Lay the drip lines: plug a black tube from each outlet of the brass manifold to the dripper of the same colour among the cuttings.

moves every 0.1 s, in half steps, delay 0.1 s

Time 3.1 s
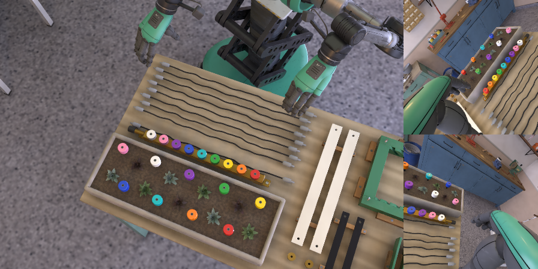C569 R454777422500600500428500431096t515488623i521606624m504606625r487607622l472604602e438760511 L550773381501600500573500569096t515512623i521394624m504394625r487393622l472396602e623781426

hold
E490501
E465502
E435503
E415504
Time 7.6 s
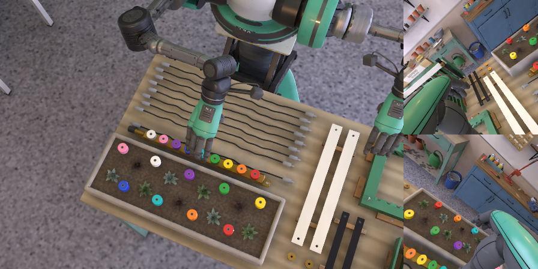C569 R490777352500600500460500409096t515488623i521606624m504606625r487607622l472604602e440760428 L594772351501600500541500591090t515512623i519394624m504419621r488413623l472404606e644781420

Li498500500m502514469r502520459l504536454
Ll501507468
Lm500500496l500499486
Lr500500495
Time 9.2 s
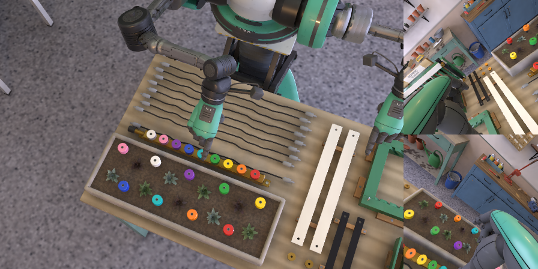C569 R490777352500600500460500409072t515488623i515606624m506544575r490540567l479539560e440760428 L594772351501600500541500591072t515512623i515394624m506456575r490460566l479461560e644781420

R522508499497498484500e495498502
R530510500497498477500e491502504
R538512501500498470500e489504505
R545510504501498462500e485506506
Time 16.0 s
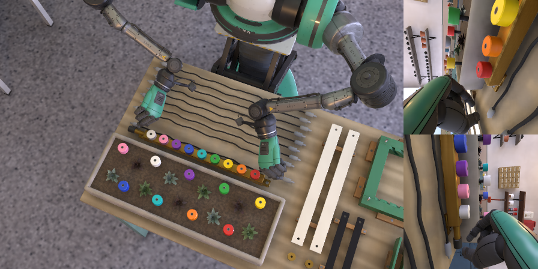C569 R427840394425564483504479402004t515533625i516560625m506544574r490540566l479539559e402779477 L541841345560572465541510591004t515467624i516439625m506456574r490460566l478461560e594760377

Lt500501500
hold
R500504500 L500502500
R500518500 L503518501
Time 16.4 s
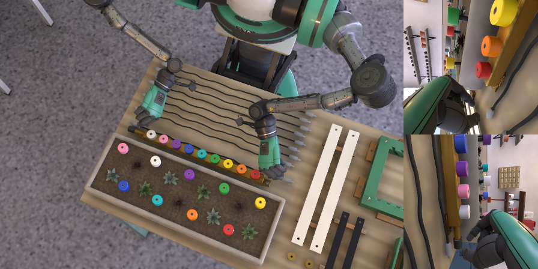C569 R427840394425564483504479402005t515532624i515561625m506544574r490540566l479539559e402779477 L541841345559572465541510591005t515468624i515439626m506456574r490460566l478461560e594760377

R500534500500498500500e502528499 L503536501
R499540498 L503540501499498498500
R498538501 L503536501
R500530500 L500528500
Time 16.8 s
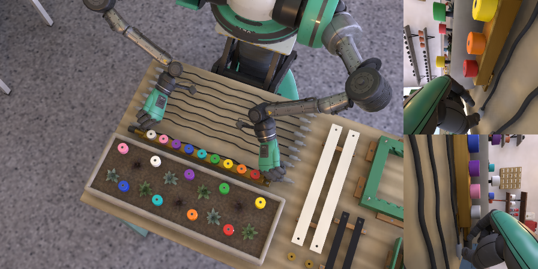C569 R427848394425564482505479402005t515532624i515561625m506544574r490540566l479539559e402783477 L542848345560572466540510591005t515468624i515439626m506456574r490460566l478461560e591763376

R503524501t500503500i500498500 L500522500t500498500i500503500
R503522497t500505500i500496500 L499514498t500495500i501505500
R499506487t500505500 Li501506500
Rt501505500i500498501 Lt501495500i501506500
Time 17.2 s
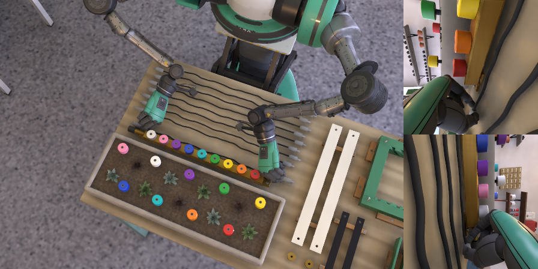C569 R427851394425564481505478403000t513535624i516555625m506544574r490540566l479539559e403786475 L542852345560572465540510591001t514465624i516442626m506456574r490460566l478461560e589765375

Rt502503499i500501500 Lt501495500i500506500
Rt502509497i501494498m500500498r500500498l500500499 Lt501495500i500506499
Rm500500497r500500497l500500498 Lt502494500i501506499
Rm500500497l500500497 Lt502496499i501503499
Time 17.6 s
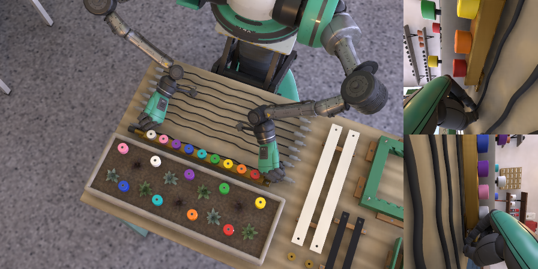C569 R427851393425564481505478403000t515539623i516553625m506544573r490540565l479539559e403786475 L542852345560572465540510591000t513463625i516447626m506456574r490460566l478461560e589765375

Rm500500497r500500497 Lt502490497i501509497m500500499
Rm500500497l500501498 Lt502488496i502510496m500500497r500500498l501500498
Rm500500497r499501498 Lr500500497
Rl500501499 L503502501t502486496i502510496m500500497r500500497l501500497
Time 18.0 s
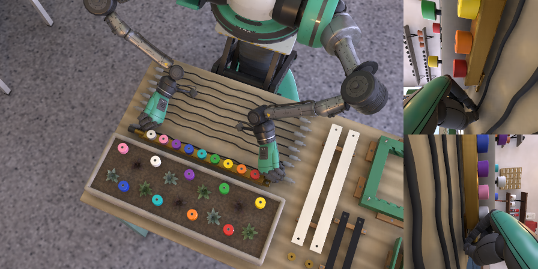C569 R427851393425564481505478403000t515541623i517553625m506544569r491540562l479540556e403786474 L541851345560572465540510591000t514464625i517448626m506456572r490460565l479461559e589765375

L502502504m500500497r500500497
L503502507500504496500m500500497r500499498l500499498
L502502510500510489500r500499498
L501502513499514483500l500499499
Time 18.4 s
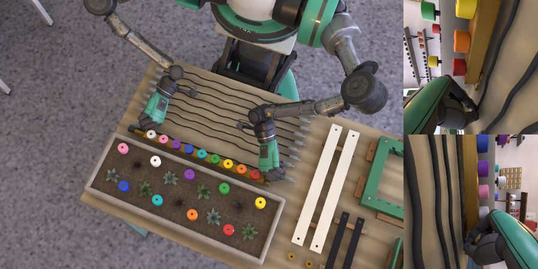C569 R427851393425564481505478403000t515541623i517553625m506544568r490541561l478540555e403786474 L542851346561570464543509590000t514464626i517448626m506456569r490460561l479460556e589765375

L502502514498516477500t502485496i502512496m500500499r500499498l500500499
L502504514498516477500t501486496i501510496m500500497r500499498l500499498
L502504510500514480500t501488497i500509497
L501502506501510487500t501489497i500508497m500500499l500500499e493502499
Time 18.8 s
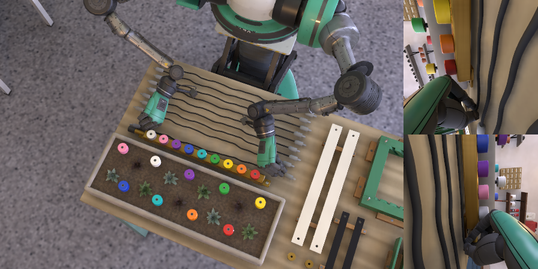C569 R427851393425564481505478403000t515541623i517553625m506544568r490541561l478540555e403786474 L543852349567560456554502584000t514463626i517448626m506456566r490459559l478459554e585764374

L501500502499504494500t502494498i501503499m500500503r500500502l500501501
Lt501501499i499495500m500500506r500501505l501502503
Lt501504499i499491500m500500506r500501504l500501502
Lt501504498i499489499m500500505l500500502
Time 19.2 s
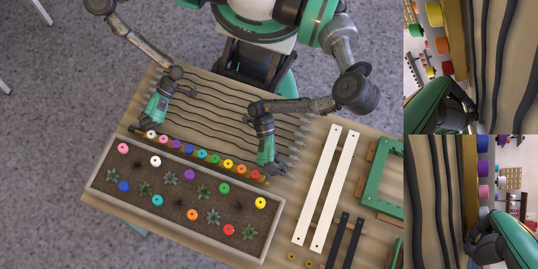C569 R427851393425564482505478403000t515541623i517553625m506544568r490541561l478540555e403785474 L543852349568557454556500583000t514465625i516448626m506456570r490459562l479461556e584765374

Lt501503499m500500503r500500502l500500502
Li499496500
Lr500500502l500500502
L500502500t500496501i500502501l500500502
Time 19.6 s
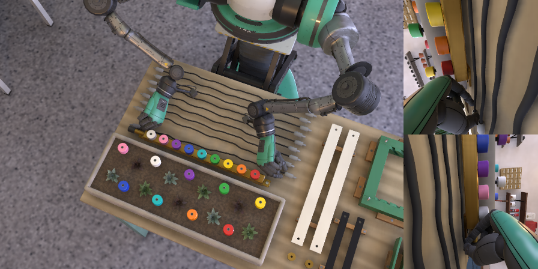C569 R427851393425564481505478403000t515541623i517553625m506544568r490541561l478540555e403785474 L543852349568557454556500583006t515468624i515438625m506456574r490459565l478461558e584765374

L502504499i501505500
L502506499t500496500i501506500
Lt500494500i501506500
Li501507500
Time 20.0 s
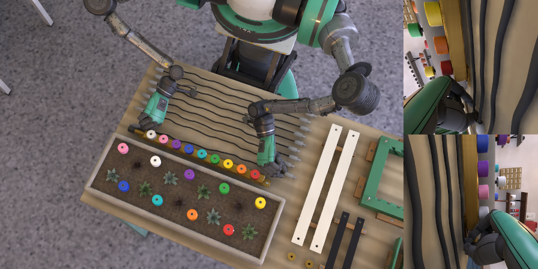C569 R427851393425564481505478403000t515541623i517553625m506544568r490541561l478540555e403785474 L543852349568557454556500583000t515464625i516441626m506456574r490459566l478461559e584765374

L502504499t500495500i501508499
Lt500496499i501508498
Lt501490497i502513496m500500498r500500499l501500499
Lt501485495i503518494m500500497r500500497l501500497
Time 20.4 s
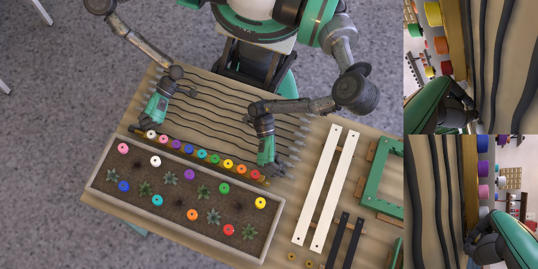C569 R427851393425564481505478403000t515541623i517553625m506544568r490541561l478540555e403785474 L543852349568557453556501583000t515461625i516444627m506456574r490459566l478461559e584765374

Lt501488496i503515495m500500497
Lt501490497i502512496m500500497r500500497l500500497
Lm500500497r500500497
Lm500500497l500499498
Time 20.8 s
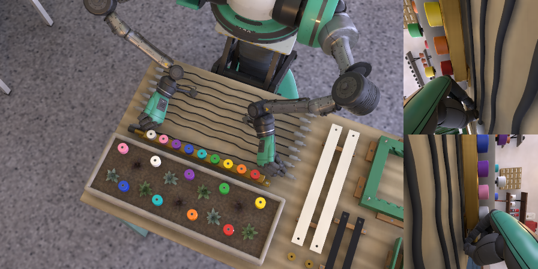C569 R427851393425564481505478403000t515541623i517553625m506544568r490541561l478540555e403785474 L543852349568557453556500583000t515462625i516446626m506456570r491460562l479461556e584765374

R497502499 Lr499499498
R497500499
Rt501500500i500499499m500500502r500500501l501499501
Rt500495501i499505500m500499504r500499503l501499503
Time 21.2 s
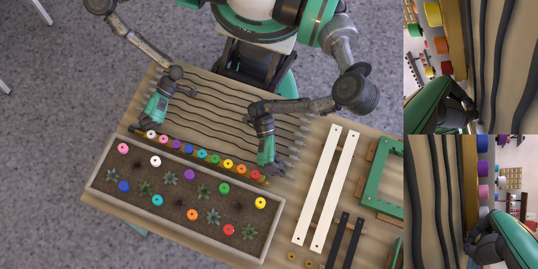C569 R427851393425564482505478403000t515541623i517553625m506544568r490541561l478540555e403785475 L543852349568557454556500583000t515462625i516446626m506456568r490459560l479460554e584765374

Rt500492501i499508501m500499504r500498503l500499504
Rt499492501i498509501m500499503r500499503l500499503
Rt499492502i498511502m500500502l500500502
Rt500493501i498512502m500501502
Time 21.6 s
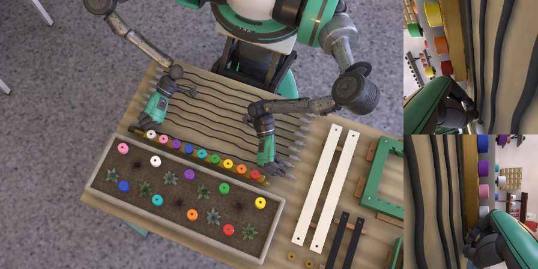C569 R427851394425564482506479402000t514535623i517554624m506543573r490539565l478539559e403785475 L543852349568557454556500583000t515462625i516446626m506456568r490459560l479460554e584765374

Rt501494501i498513502r500501501
Rt502502501i499508502
Rt502504501i499507502
Rt502505500
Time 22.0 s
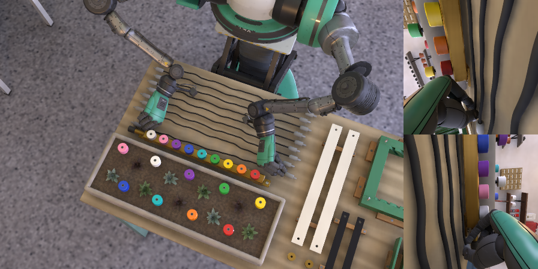C569 R427851394425564482506479402001t513534624i517555624m507544574r490540566l478539560e403785475 L543852349568557454556500583000t515462625i516446626m506456568r490459560l479460554e584765374

Rt502507500
Rt502505499i499502501
Rt502509497i500497499m500500498r500500498l501500498
Rt502509497i500496499m500500497r500500497
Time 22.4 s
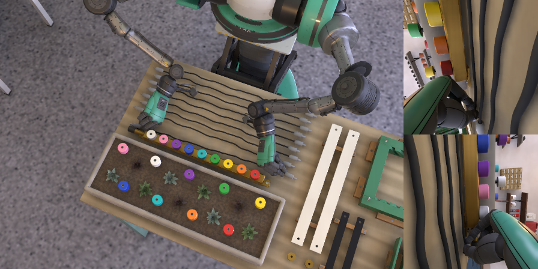C569 R427851394425564481506478403000t514538625i516555624m507544574r490540566l478539560e403785475 L543852349568557454556500583000t515462625i516446626m506456568r490459560l479460554e584765374

R498500495500502500500m500500497r500500497l501500497
Rm500500497r500500497
Rm500500497r500501498l500500498
Rm500500497r500501498l500501498
